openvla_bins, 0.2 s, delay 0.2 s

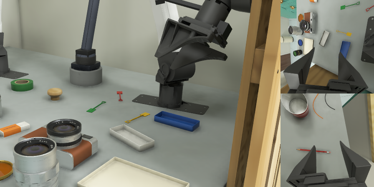R -607 -110 869, 1 100 -8, -56 -6 -83, 75. L 58 -74 743, -49 87 1, 48 25 84, 75. Camera 1218, 4 -94 -33

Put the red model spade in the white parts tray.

128 128 128 128 128 128 255 114 132 129 107 197 148 214
